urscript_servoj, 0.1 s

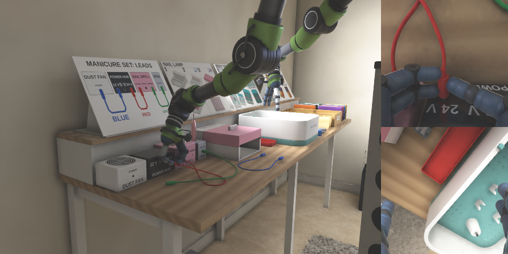R joints 7 51 22 12 -109 15, 656 -249 204, 5 0 -100, 92 -39 5, 126, tips 0 -75 146, 12 74 147, -12 74 147. L joints 12 12 60 -38 -79 -74, 479 381 31, 2 -6 -100, -32 95 -7, 5, tips 0 11 128, 12 -12 129, -12 -12 130. Torso joints 804. Base. Camera -458 824 355, 86 -47 -17, -48 -88 0
servoj([0.1199, 0.8954, 0.3753, 0.2099, -1.8942, 0.2659]) # right
rq_move(0) # right
set_thumb([0.000, -0.075, 0.146]) # right
set_index([0.012, 0.074, 0.147]) # right
set_middle([-0.012, 0.074, 0.147]) # right
servoj([0.2154, 0.2033, 1.0444, -0.6567, -1.3744, -1.2855]) # left
rq_move(244) # left
set_thumb([0.000, 0.011, 0.128]) # left
set_index([0.012, -0.012, 0.129]) # left
set_middle([-0.012, -0.012, 0.130]) # left
set_torso([0.804])
set_base([0.000, 0.000, 0.0000])

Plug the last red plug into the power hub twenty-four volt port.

servoj([0.1182, 0.9188, 0.3262, 0.2084, -1.8698, 0.2624]) # right
servoj([0.2214, 0.2342, 1.0098, -0.6591, -1.3623, -1.2817]) # left
rq_move(255) # left
set_thumb([0.000, 0.001, 0.121]) # left
set_index([0.012, -0.003, 0.126]) # left
set_middle([-0.012, -0.004, 0.126]) # left
